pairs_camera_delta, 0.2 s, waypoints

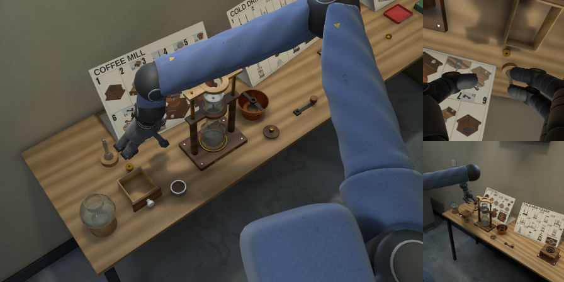R -216 1 1391, -25 32 92, -69 60 -39, 46, tips 0 -35 159, 15 33 160, -15 33 160. Base. Camera 2059, 0 -59 -81

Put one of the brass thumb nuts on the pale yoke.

position x=-19 y=+29 z=+32 rotation rx=-10.6 ry=+9.7 rz=+4.7 grip=-1 thumb thumb_x=+0 thumb_y=+0 thumb_z=+0 index index_x=+0 index_y=+1 index_z=-1 middle middle_x=+0 middle_y=+0 middle_z=+0 | base forward=+0 left=+0 turn_left=+0.0
